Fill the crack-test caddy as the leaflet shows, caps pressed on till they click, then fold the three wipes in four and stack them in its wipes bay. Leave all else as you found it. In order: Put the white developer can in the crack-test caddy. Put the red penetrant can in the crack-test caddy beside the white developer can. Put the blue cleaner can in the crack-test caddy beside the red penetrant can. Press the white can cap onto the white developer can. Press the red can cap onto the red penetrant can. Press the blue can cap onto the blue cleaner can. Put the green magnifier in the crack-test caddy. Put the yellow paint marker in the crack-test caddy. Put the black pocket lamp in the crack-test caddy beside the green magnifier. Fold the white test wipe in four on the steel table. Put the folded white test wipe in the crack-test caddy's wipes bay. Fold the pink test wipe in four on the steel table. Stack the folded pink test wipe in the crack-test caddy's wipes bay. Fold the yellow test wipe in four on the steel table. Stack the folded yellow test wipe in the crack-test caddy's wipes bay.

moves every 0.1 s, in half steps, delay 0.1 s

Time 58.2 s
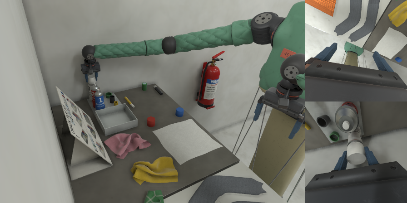C533 R401672572489597523411501454049e530614594 L603619396500600500435500576110e687582304

R504510499
R504508499
R504514501
R504520501
R504518499500500500500
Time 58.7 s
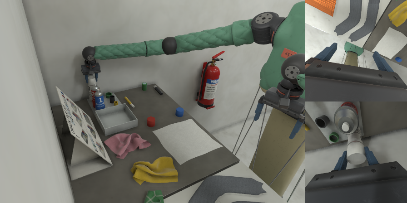C533 R401673572488597523411500454050e530615593 L603619396500600500435500576110e686582304

hold
hold
hold
R504514501
R504508501
R504502501
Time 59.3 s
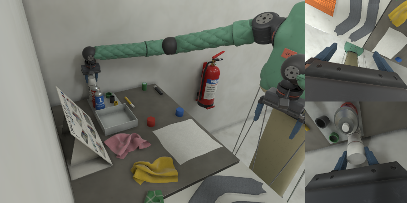C533 R401673572488597523411500454050e530615593 L603619396500600500435500576110e686582304

R504496501
R504490501
R504486501
hold
hold
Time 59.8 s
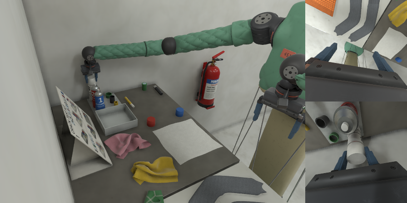C533 R401673572489597523411500454050e530614594 L602619396500600500435500576110e687582304

R506490499
hold
hold
hold
R504500501
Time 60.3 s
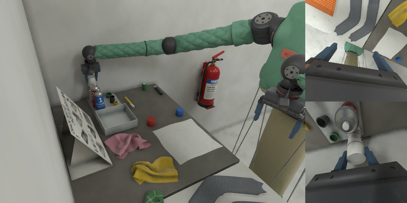C533 R401672572488597523411500454050e530614594 L603619396500600500435500576110e687582304

R504506501
R506510499
R506510499
hold
hold
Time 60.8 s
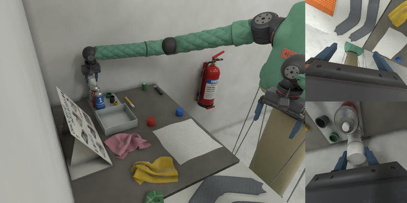C533 R401673572488597523411499454050e531615594 L603618396500600500435500576110e687582304

hold
R504504499
R504498499
R504496499
R504496499500500500520
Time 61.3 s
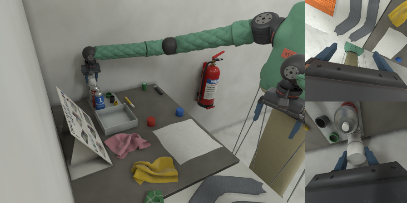C533 R401673572488597523411500454050e530615594 L603619396500600500435500576110e686582304

hold
R506496499
hold
hold
hold
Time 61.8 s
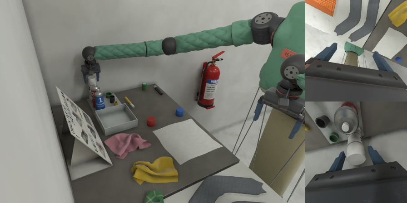C533 R401673572488597523411500454070e530615594 L603619396500600500435500576110e687582304

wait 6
R506474501
R508448498
R516422497e490474502
R531420490e496476513
R560444482e515494534
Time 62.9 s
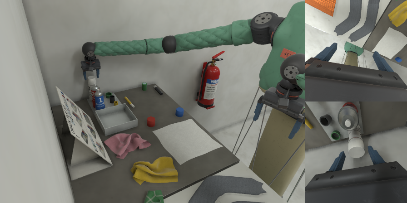C533 R403663571488597523411500454070e532610600 L603619396500600500435500576110e687582304

R588478468e530508549
R601502466
R601504466
R603508463
R602510459
